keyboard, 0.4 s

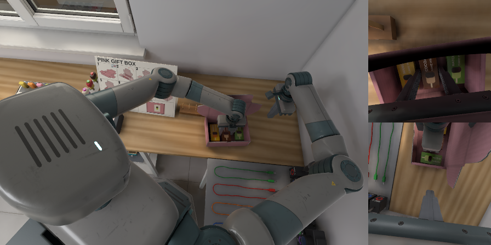R 408 870 450, -1 100 0, -2 0 100, 0. L 225 1038 432, 0 100 0, 100 0 2, 52. Base. Camera 1056, 0 90 43, 100 0 0

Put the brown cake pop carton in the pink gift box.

R> z2 L> r46
